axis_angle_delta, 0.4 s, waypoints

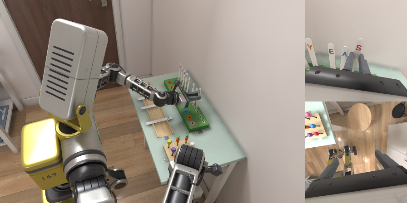R 298 -286 262, 0 0 -100, 0 -100 0, 110. L 640 177 134, 98 -8 -18, -8 -100 1, 17. Base. Camera 114 -502 947, 26 64 -72, 93 -37 1

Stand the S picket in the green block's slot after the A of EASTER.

right position: 0.0 0.0 0.0
left position: 0.1 0.2 -0.3; rotation: 0.24 0.67 0.70 0.8; gripper: 0.0
base: 0.0 0.0 0.0
